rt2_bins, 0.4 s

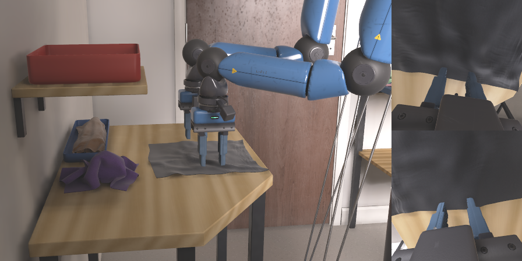R 441 -209 30, 0 0 -100, 100 3 0, 36. L 434 22 31, 0 0 -100, -100 -2 0, 35. Base. Camera 614 1100 402, -13 -96 -27, -99 13 0

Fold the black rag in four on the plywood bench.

0 128 128 114 128 129 128 157 127 128 114 128 128 128 159 128 128 128
